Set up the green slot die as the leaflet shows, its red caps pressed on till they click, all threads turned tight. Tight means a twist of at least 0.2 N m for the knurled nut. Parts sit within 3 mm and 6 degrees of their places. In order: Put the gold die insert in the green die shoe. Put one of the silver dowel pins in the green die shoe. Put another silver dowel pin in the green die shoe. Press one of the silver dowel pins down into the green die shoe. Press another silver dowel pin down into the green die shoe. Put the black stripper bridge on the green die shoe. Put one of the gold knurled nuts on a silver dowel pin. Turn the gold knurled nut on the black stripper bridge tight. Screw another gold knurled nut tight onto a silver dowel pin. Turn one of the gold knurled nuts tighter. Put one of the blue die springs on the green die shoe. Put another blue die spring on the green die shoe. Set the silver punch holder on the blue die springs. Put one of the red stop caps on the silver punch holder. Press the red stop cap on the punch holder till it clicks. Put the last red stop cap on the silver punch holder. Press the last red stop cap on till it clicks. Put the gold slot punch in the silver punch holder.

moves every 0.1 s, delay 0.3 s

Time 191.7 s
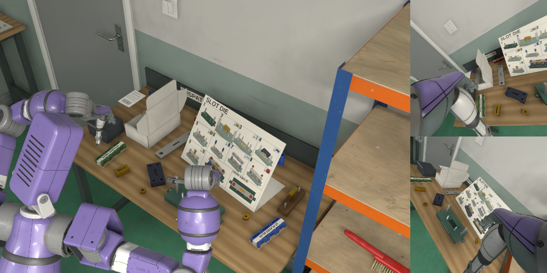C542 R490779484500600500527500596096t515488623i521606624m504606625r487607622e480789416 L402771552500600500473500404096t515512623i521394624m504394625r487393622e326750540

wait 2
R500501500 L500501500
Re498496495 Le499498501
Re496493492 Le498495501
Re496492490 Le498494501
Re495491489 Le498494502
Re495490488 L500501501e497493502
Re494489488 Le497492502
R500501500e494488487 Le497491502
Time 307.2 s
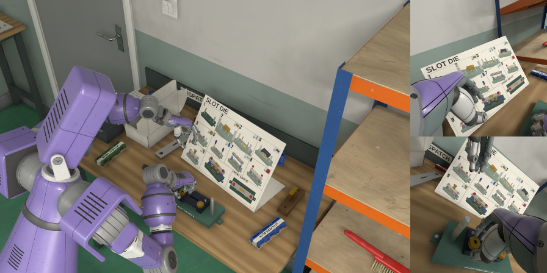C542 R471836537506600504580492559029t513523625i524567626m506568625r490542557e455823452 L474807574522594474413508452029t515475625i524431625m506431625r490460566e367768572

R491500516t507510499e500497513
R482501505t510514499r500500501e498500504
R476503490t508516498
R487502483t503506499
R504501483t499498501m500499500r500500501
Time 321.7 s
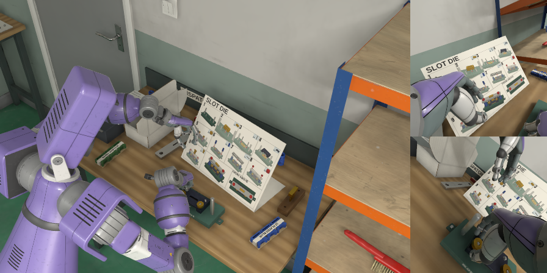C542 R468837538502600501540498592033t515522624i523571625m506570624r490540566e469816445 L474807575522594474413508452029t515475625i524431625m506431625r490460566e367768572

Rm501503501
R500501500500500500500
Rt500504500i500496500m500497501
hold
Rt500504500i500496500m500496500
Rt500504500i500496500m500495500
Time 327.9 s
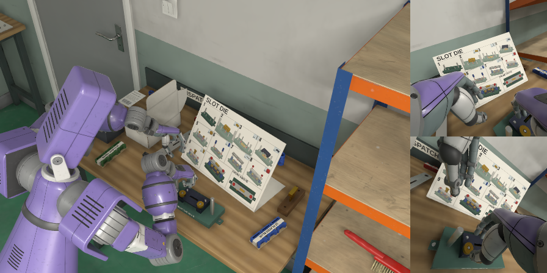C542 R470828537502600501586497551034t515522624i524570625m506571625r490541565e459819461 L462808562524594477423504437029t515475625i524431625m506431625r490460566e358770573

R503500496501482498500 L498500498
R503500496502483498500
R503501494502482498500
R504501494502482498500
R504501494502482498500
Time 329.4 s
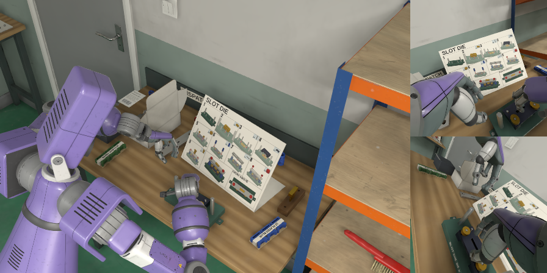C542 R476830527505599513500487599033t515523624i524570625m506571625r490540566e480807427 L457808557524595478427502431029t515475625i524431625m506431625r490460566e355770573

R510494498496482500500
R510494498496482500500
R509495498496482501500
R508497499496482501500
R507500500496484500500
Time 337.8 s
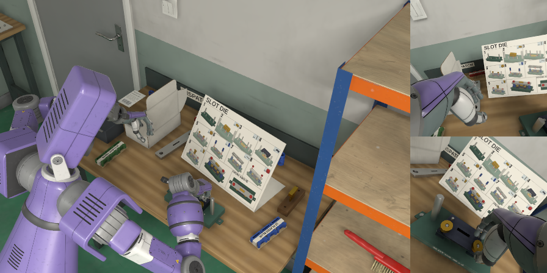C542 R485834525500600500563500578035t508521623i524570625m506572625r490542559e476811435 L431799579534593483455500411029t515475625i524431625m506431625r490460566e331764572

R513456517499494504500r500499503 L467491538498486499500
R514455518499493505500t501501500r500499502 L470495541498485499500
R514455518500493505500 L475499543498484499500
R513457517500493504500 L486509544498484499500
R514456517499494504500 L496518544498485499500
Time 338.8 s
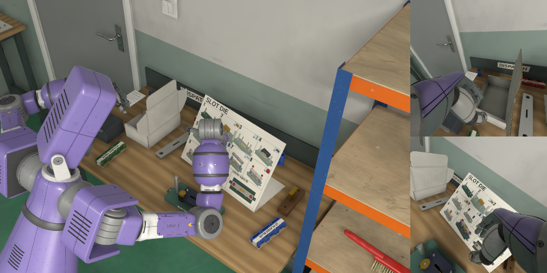C542 R498788542486599496543510590039t515520624i523574626m506574625r490540566e489788464 L408801622544590496506492401029t515475625i524431625m506431625r490460566e317761568

R506479508500497502500
R503489504
R501497501
hold
hold
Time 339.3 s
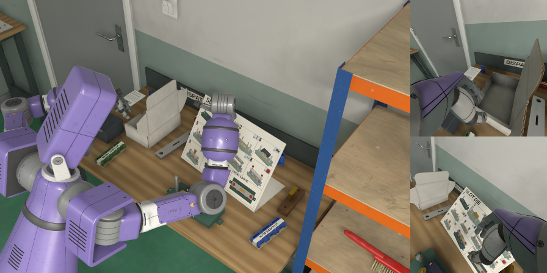C542 R502771548482598494536513592039t515520624i523574626m506574625r490540566e492769473 L408810625545590499514492401029t515475625i524431625m506431625r490460566e321765569

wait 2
B502497502
B506493507
B510487512
B514482516
B518478520
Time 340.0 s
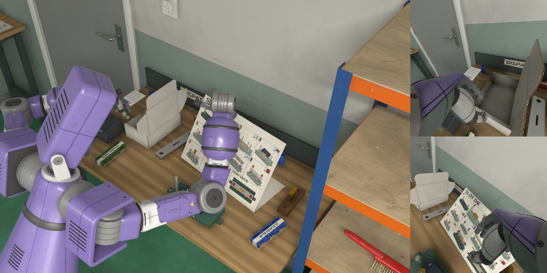C542 R503771549482598494536512592039t515520624i523574626m506574625r490540566e493769474 L408810625545589499514492401029t515475625i524431625m506431625r490460566e321765569

B522474524
B524471527
B526468530
B528466532
B529466532
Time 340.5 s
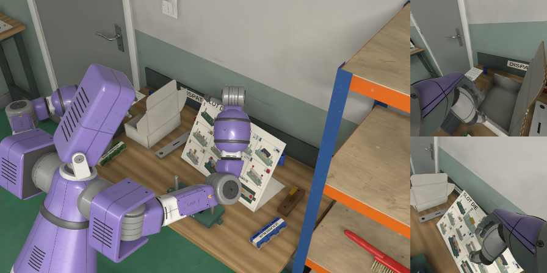C542 R510771558483598493529512595039t515520624i523574626m506574625r490540566e504769482 L410810627545589502522492403029t515475625i524431625m506431625r490460566e327765565

B529465533
B528466532
B528467531
B526468530
B524471527
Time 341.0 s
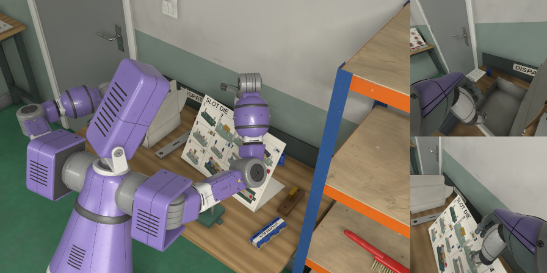C542 R521771576484598491517512598039t515520624i523574626m506574625r490540566e524769498 L413810631544590508533492406029t515475625i524431625m506431625r490460566e338765559

B522473525
R500500500 B519477522
B515481518
B511486512
B507491508
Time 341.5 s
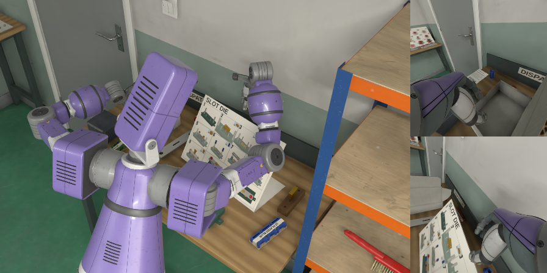C542 R529771591485598489507512599039t515520624i523574626m506574625r490540566e541769515 L416810635543590512543492410029t515475625i524431625m506431625r490460566e349765556

hold
hold
hold
hold
hold
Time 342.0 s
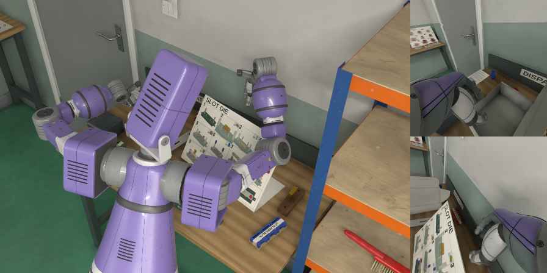C542 R531771596485598488503512599039t515520624i523574626m506574625r490540566e547769522 L417810636542590514546492412029t515475625i524431625m506431625r490460566e353765554

R506505497502499497500
R511511494505498494500
R518517492508497491500
R523522491511496488500
R525523491512496487500
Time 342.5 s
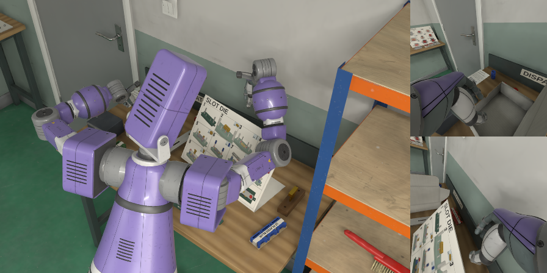C542 R533772595488599491503510599039t515520624i523574626m506574625r490540566e547770521 L416810636542590514546492412029t515475625i524431625m506431625r490460566e353765554

R525524492511496488500
R526525495509494491500
R528527498506491495500
R532529502502488501500
R533530506499486507500
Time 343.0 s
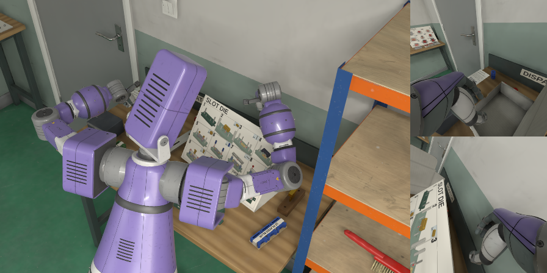C542 R546784592510599511495490599039t515520624i523574626m506574625r490540566e556781505 L416810636542590514546492412029t515475625i524431625m506431625r490460566e353765554

R535532510498485509500
R534534511498485508500
R531535508498486507500
R525536503499487506500
R514540494504489504500
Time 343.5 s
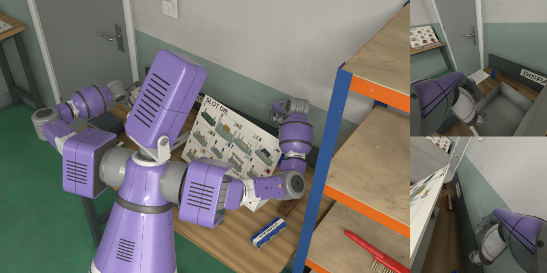C542 R564801595499599513472487595039t515520624i523574626m506574625r490540566e558785499 L416810636542590514546492412029t515475625i524431625m506431625r490460566e353765554

R504543486508493501500
R502540486508496500500
R501527493506498500500
R499516498
R499506500
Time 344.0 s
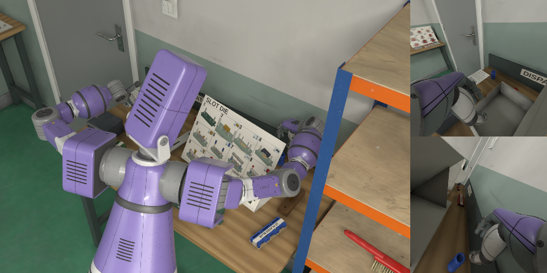C542 R572823593488598518455479587039t515520624i523574626m506574625r490540566e555786503 L416810636542590514546492412029t515475625i524431625m506431625r490460566e353765554

hold
hold
hold
Re504495498
Re508491495
Re510490494
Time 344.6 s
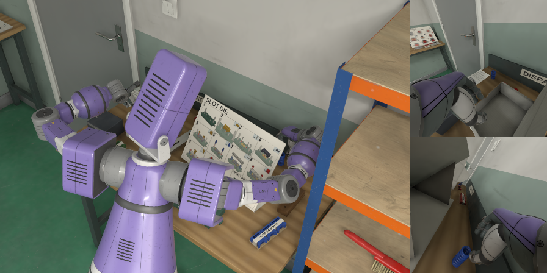C542 R572828592488597522454475585039t515520624i523574626m506574625r490540566e554791500 L416810636542590514546492412029t515475625i524431625m506431625r490460566e353765554

R500500500e509490495
Re509489496
Re508488496
R500500500500499500500
Re503495499
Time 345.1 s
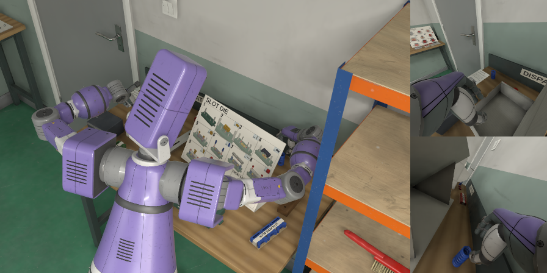C542 R572828592488597521454475585039t515520624i523574626m506574625r490540566e557787498 L416810636542590514546492412029t515475625i524431625m506431625r490460566e353765554

R500501500500500500500
hold
hold
hold
R498506498
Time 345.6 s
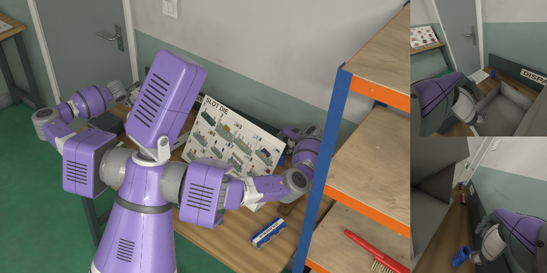C542 R572828592488597521453475585039t515520624i523574626m506574625r490540566e560783497 L416810636542590514546492412029t515475625i524431625m506431625r490460566e353765554

R497511497
R498508498
hold
hold
hold
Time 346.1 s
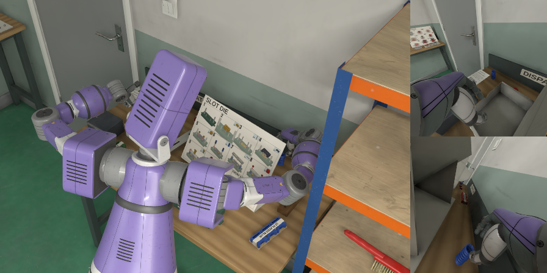C542 R571831591488597521453475585039t515520624i523574626m506574625r490540566e560784496 L416810636542590514546492412029t515475625i524431625m506431625r490460566e353765554

R500505500
R500510500
R500515500
R499517500
R499515500
R500511500
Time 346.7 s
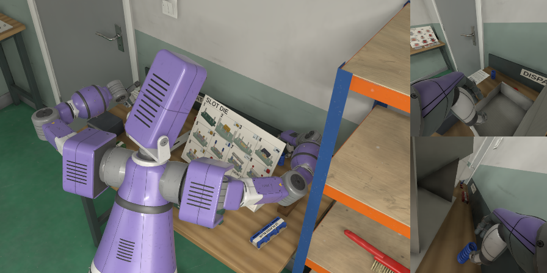C542 R571834591488597521453475585039t515520624i523574626m506574625r490540566e559785496 L416810636542590514546492412029t515475625i524431625m506431625r490460566e353765554

R500506500
R500502500
hold
hold
Rt500502500i500496500m500498500
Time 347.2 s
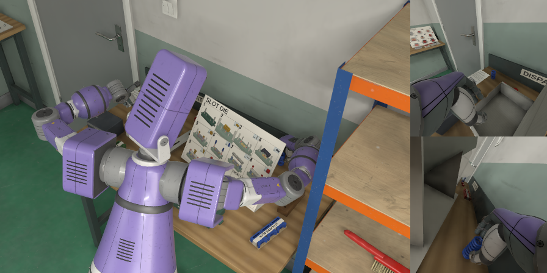C542 R571840591488597522453475585039t515520624i523574626m506574625r490540566e557788498 L416810636542590514546492412029t515475625i524431625m506431625r490460566e353765554

Rt500504500i500494500m500495500
Rt500504500i500494500
Rt500504500i500494500m500496500
Rt500504500i500494500m500496500
Rt500504500i500494500m500496500
Rt500504500i500494500m500496500
Rt500499500i500499499m500496500
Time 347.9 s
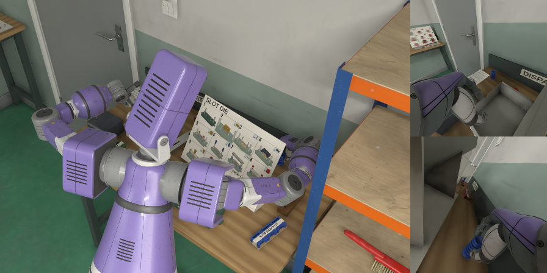C542 R571840591488597521453475585028t515524624i523566626m506569625r490540566e557788498 L416810636542590514546492412029t515475625i524431625m506431625r490460566e353765554

Rm500495500
Rt500504499i500496499m501500500
Rt501510498i500493499m500500499r500500498
Rt501512498i499493499m500499499r500500497
Rm500497498
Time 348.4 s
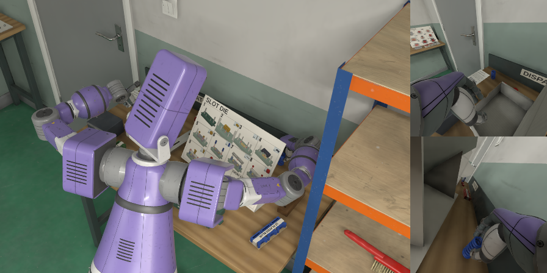C542 R571840591488597521453475585024t515524625i524563625m506563625r490540566e557787498 L416810636542590514546492412029t515475625i524431625m506431625r490460566e353765554

Ri498493498m500496499r500500497
Ri499492498r500500497
hold
Rt502510498r500500497
Rt502511497
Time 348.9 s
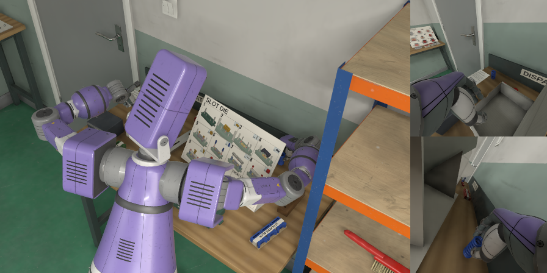C542 R571840591488597521453475585021t515527624i524562626m506564625r490540562e557787498 L416810636542590514546492412029t515475625i524431625m506431625r490460566e353765554

Rr500501497
hold
Ri498492497m500496498r500501498
Rr500501498
Rt503512497r500501499
Rr500502499
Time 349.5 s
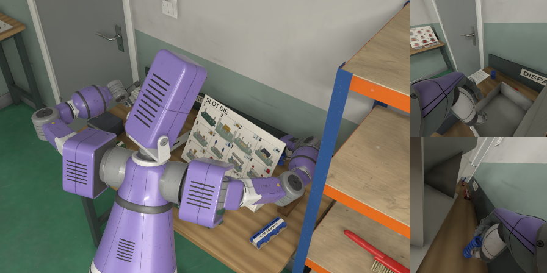C542 R571840591488597521453475585021t515527624i525562626m506564625r490541558e557787498 L416810636542590514546492412029t515475625i524431625m506431625r490460566e353765554

hold
R500499500t502513497i498491498
R500494500
R500487500t502514497i498491497
R501482501
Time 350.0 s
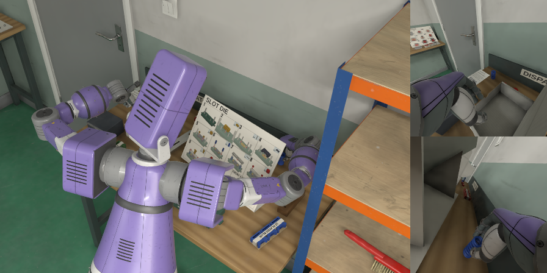C542 R571840591488597521453475585021t515527624i524562626m506563624r490543556e557787498 L416810636542590514546492412029t515475625i524431625m506431625r490460566e353765554

R501481501
R502481502
R502484503
R501490502
hold
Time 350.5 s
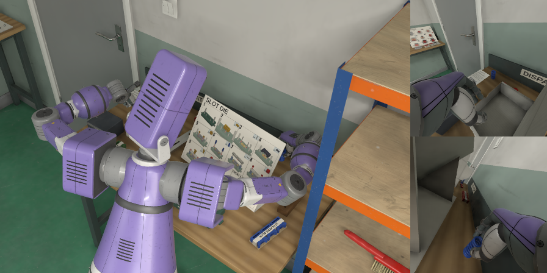C542 R571833591488597521453475585021t515527625i524562626m506563624r490544556e559785497 L416810636542590514546492412029t515475625i524431625m506431625r490460566e353765554

hold
hold
R499491504500499500500
R498481508
R495469512500499500500
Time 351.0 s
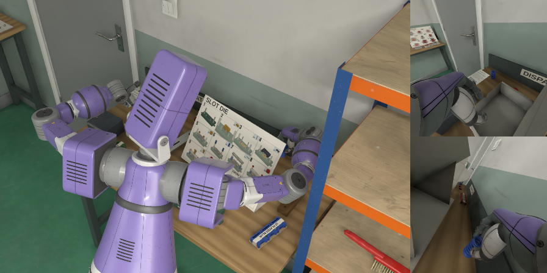C542 R572829592488597521453475585021t515527625i524562626m506563624r490544556e559784497 L416810636542590514546492412029t515475625i524431625m506431625r490460566e353765554

R490462513500498501500e502481511
R485456513
R480456510
R476458506
R473458504501500500500
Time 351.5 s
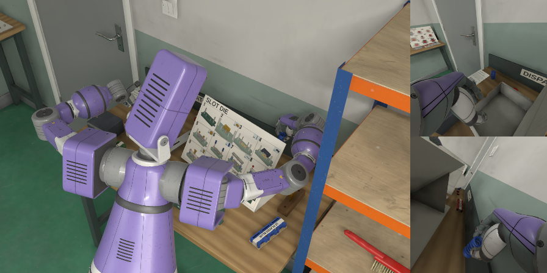C542 R569814597487597521451475584021t515527625i524562626m506563624r490544556e560778501 L416810636542590514546492412029t515475625i524431625m506431625r490460566e353765554

R472460503501501500500
R471460503
R471460503m500498499
R472459504e500482508
R475459505
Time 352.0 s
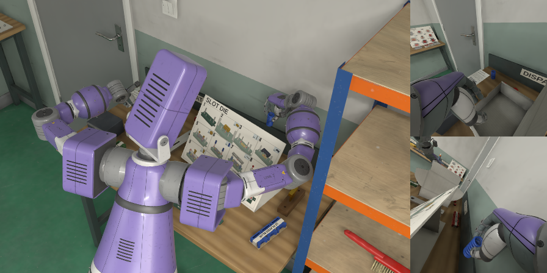C542 R555791600487597522452474584021t515527625i524562626m506563624r490544556e562771501 L416810636542590514546492412029t515475625i524431625m506431625r490460566e353765554

R475457506
R476457507500501500500
R478464507
R484484505
R491504503
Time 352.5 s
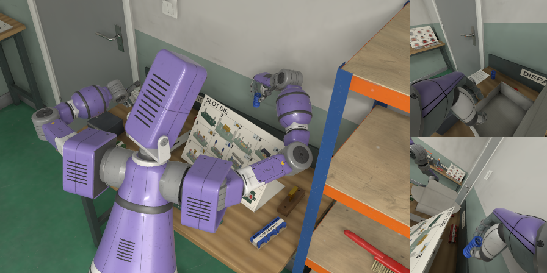C542 R540768603487597522452475584021t515527625i524562626m506564624r490544556e561762507 L416810636542590514546492412029t515475625i524431625m506431625r490460566e353765554

R496508502500500500500
hold
R500500500
hold
hold
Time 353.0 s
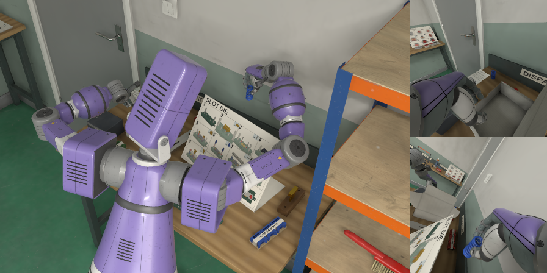C542 R534764605488597522453475585021t515527625i524562626m506564624r490544556e558758511 L416810636542590514546492412029t515475625i524431625m506431625r490460566e353765554

B500502499
B500504497
B500507494
B500510491
B500513489
B500516487
B500519484
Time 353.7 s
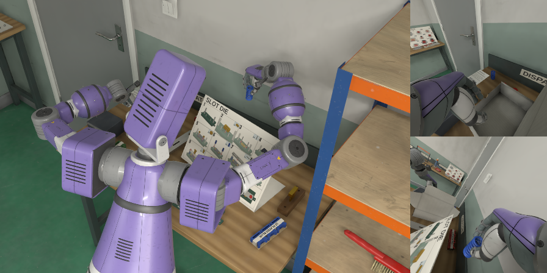C542 R534764605488597522454475585021t515527625i524562626m506564624r490544556e557758510 L416810637542590514545492411029t515475625i524431625m506431625r490460566e352765556

R499500500 B500521482
B500523481
B500525479
Ri499490497m500498500 B500528476
B500530474
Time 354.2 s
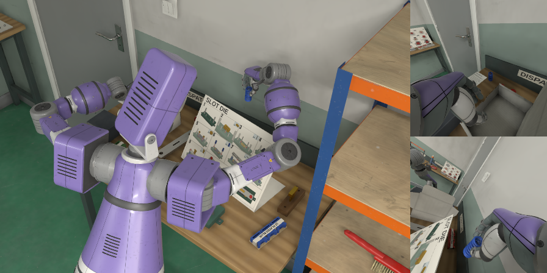C542 R532764603489597523458475587021t515527625i524562626m506564624r490544556e551758507 L417810641543590511541492409029t515475625i524431625m506431625r490460566e348765564

B500531473
B501533472
B501535471
B501536470
B500537468
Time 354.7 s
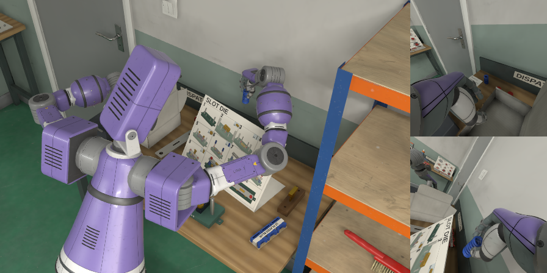C542 R530764599491597524467475591021t515528625i525562626m506564625r490544556e540758503 L419810648544590507532492406029t515475625i524431625m506431625r490460566e343765577

B500537468
B501539467
B501540467
B501540466
B501540466
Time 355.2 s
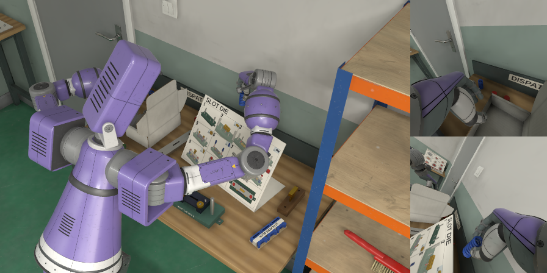C542 R527764596494597525477475594021t515528625i525562626m506564625r490544556e525758498 L422810657544590502521492403029t515475625i524431625m506431625r490460566e339765596

B501539467
B500538468
R501500499499500500500 B500538467
B501537469
B501537469
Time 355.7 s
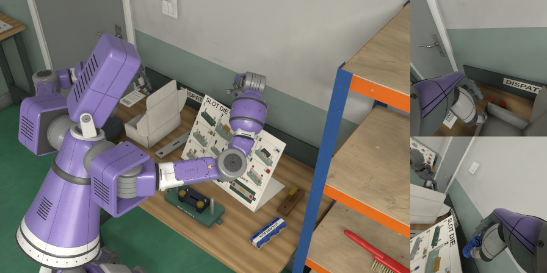C542 R522764593497597525490475596021t515528625i525562626m506564625r490544556e508758496 L426810667544590496508492401029t515475625i524431625m506431625r490460566e336765616

B501535471
B500532472
B500531473
B500530474
B501528476
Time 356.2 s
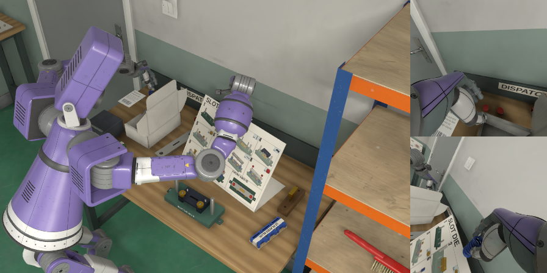C542 R518764590500597524501476597021t515528625i525562626m506564625r490544556e493758496 L431810675544590491496492400029t515475625i524431625m506431625r490460566e336765636

B501526478
R501500500 B500524481
Rt503513496i497489496 B500521482
B500518484
B500516486
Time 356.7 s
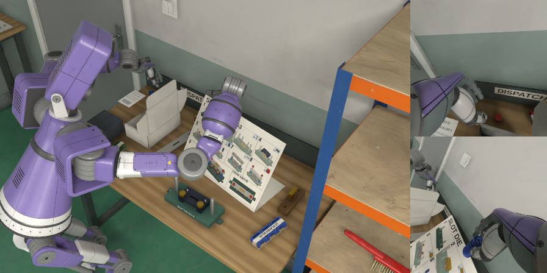C542 R514764588503597524511476596021t515528625i525562626m506564625r490544556e480758497 L437810681542590487487492401029t515475625i524431625m506431625r490460566e338765652

B500514489
B500511491
B500508493
B500505495
hold
